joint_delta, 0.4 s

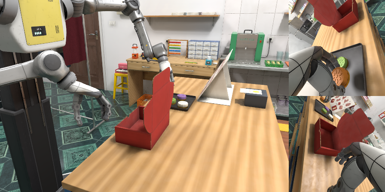R joints 18 57 -46 135 34 -61 12, 487 -196 1019, 14 -11 -98, 58 82 -1, 71, tips 11 7 134, 25 95 136, 6 94 135, -11 95 131. L joints 59 83 -116 95 35 13 21, 532 494 938, 15 11 -98, -55 83 0, 50, tips 13 -18 134, 25 -83 135, 6 -85 135, -12 -79 131. Torso joints 913. Base. Camera 944 -759 1366, -39 85 -35, 91 41 -1

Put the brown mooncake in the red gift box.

R500500500500500500500501t500501500i500500500m500500500r500500500 L564476496596460411537485t500487498i499508499m500506499 B500500500
